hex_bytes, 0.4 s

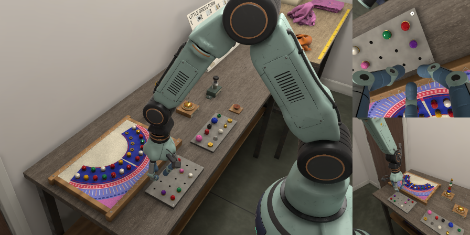R -16 768 685, 1 100 0, -100 1 -7, 22, tips 0 -19 146, 16 9 146, -16 9 146. Base. Camera 1646, 3 62 78, 100 -5 0

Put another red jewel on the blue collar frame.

A2E6248E08088038FED8C800800800800800800800800800800800800
